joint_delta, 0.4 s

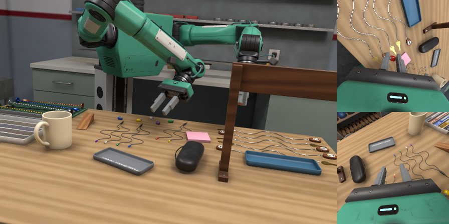R joints 108 25 -129 105 77 -107 -22, 575 -281 949, 12 -81 -57, -99 -14 -2, 40. L joints 96 17 -99 76 -82 60 60, 717 -32 981, 22 -36 -91, -2 -93 37, 20. Torso joints 604. Camera 1271 -920 1210, -69 67 -27, 68 73 7

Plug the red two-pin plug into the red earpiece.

R496490490501481504477500 L500500500500500500500480
